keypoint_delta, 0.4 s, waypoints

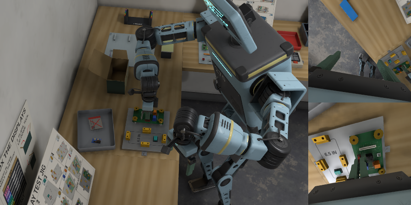R 34 1367 1263, 0 100 -1, 7 1 100, 4. L 144 1125 831, 0 100 0, -53 0 85, 110. Base. Camera 1430, 3 71 70, 100 -5 0

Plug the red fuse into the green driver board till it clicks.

R500509500501499505500499496 L500500500
